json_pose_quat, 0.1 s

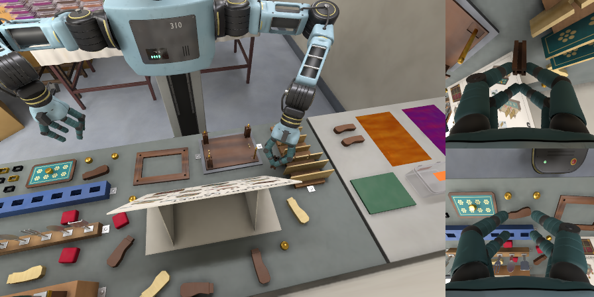R 313 -339 181, 0 0 -100, 0 100 0, 33, tips 19 -25 131, 19 25 131, -19 25 131, -19 -25 131. L 482 291 91, 39 -28 -88, 59 81 0, 13, tips 19 14 130, 19 -15 131, -19 -6 127, -19 5 127. Base. Camera 809 54 691, -56 10 -82, 18 98 -1
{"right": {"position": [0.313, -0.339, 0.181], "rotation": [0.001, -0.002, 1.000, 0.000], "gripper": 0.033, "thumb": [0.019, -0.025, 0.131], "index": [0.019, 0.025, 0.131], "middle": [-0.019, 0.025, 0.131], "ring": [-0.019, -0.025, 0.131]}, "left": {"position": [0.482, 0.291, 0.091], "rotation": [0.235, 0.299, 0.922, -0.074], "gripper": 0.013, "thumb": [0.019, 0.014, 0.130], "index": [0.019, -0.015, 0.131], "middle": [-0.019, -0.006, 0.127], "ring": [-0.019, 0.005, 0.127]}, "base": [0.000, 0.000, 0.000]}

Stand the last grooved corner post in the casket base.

{"right": {"rotation": [0.002, -0.002, 1.000, 0.000], "middle": [-0.019, 0.024, 0.131], "ring": [-0.019, -0.024, 0.131]}, "left": {"position": [0.483, 0.291, 0.091], "gripper": 0.000, "thumb": [0.019, 0.001, 0.125], "index": [0.019, 0.006, 0.121], "middle": [-0.019, 0.004, 0.122], "ring": [-0.019, -0.005, 0.122]}}
